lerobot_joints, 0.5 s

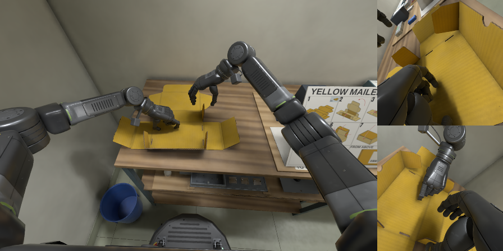R joints 66 15 -47 63 81 -85 -48, 551 -44 956, -5 1 -100, 9 100 1, 60, tips 15 11 125, 21 86 126, 4 85 125, -12 85 122, -27 85 110. L joints 73 37 -93 77 111 -47 -58, 505 114 828, 1 -3 -100, -13 99 -3, 38, tips 16 -11 114, 15 -85 117, 6 -44 74, -10 -40 66, -22 -39 60. Torso joints 316. Base. Head 2 50. Camera 76 3 1401, 62 2 -79, 3 -100 0
{"right_j1.pos": 66.2, "right_j2.pos": 15.4, "right_j3.pos": -47.1, "right_j4.pos": 63.3, "right_j5.pos": 81.3, "right_j6.pos": -84.8, "right_j7.pos": -48.1, "right_grip.pos": 62, "right_thumb_x.pos": 15.2, "right_thumb_y.pos": 10.5, "right_thumb_z.pos": 124.9, "right_index_x.pos": 20.8, "right_index_y.pos": 86.0, "right_index_z.pos": 125.8, "right_middle_x.pos": 4.1, "right_middle_y.pos": 84.6, "right_middle_z.pos": 125.5, "right_ring_x.pos": -12.0, "right_ring_y.pos": 84.6, "right_ring_z.pos": 121.7, "right_little_x.pos": -27.4, "right_little_y.pos": 85.3, "right_little_z.pos": 109.7, "left_j1.pos": 73.0, "left_j2.pos": 36.7, "left_j3.pos": -92.6, "left_j4.pos": 76.7, "left_j5.pos": 111.5, "left_j6.pos": -47.3, "left_j7.pos": -58.1, "left_grip.pos": 39, "left_thumb_x.pos": 15.6, "left_thumb_y.pos": -11.3, "left_thumb_z.pos": 113.5, "left_index_x.pos": 14.7, "left_index_y.pos": -84.6, "left_index_z.pos": 116.5, "left_middle_x.pos": 6.2, "left_middle_y.pos": -43.7, "left_middle_z.pos": 74.4, "left_ring_x.pos": -10.0, "left_ring_y.pos": -40.3, "left_ring_z.pos": 65.9, "left_little_x.pos": -21.7, "left_little_y.pos": -39.1, "left_little_z.pos": 59.6, "t1.pos": 316.5, "forward.pos": 0.0, "left.pos": 0.0, "turn_left.pos": 0.0, "pan.pos": 1.7, "tilt.pos": 50.5}

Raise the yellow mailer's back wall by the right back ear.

{"right_j1.pos": 68.7, "right_j2.pos": 10.2, "right_j3.pos": -47.8, "right_j4.pos": 48.3, "right_j5.pos": 82.5, "right_j6.pos": -86.4, "right_j7.pos": -57.1, "right_grip.pos": 47, "right_thumb_x.pos": 14.5, "right_thumb_y.pos": 18.4, "right_thumb_z.pos": 124.4, "right_index_x.pos": 20.9, "right_index_y.pos": 75.8, "right_index_z.pos": 125.7, "right_middle_x.pos": 4.1, "right_middle_y.pos": 77.0, "right_middle_z.pos": 125.3, "right_ring_x.pos": -12.0, "right_ring_y.pos": 76.4, "right_ring_z.pos": 121.7, "right_little_x.pos": -27.5, "right_little_y.pos": 80.8, "right_little_z.pos": 108.7, "left_j1.pos": 71.9, "left_j2.pos": 35.8, "left_j3.pos": -93.6, "left_j4.pos": 75.2, "left_j5.pos": 110.8, "left_j6.pos": -46.9, "left_j7.pos": -58.3, "left_grip.pos": 41, "left_thumb_x.pos": 16.6, "left_thumb_y.pos": -10.4, "left_thumb_z.pos": 115.5, "left_index_x.pos": 13.8, "left_index_y.pos": -87.1, "left_index_z.pos": 118.7, "left_middle_x.pos": 6.2, "left_middle_y.pos": -43.4, "left_middle_z.pos": 74.1, "left_ring_x.pos": -10.0, "left_ring_y.pos": -39.9, "left_ring_z.pos": 66.0, "left_little_x.pos": -21.0, "left_little_y.pos": -39.1, "left_little_z.pos": 59.6, "t1.pos": 315.7, "forward.pos": 0.1, "left.pos": 0.1, "turn_left.pos": 0.0, "pan.pos": 1.7, "tilt.pos": 50.4}
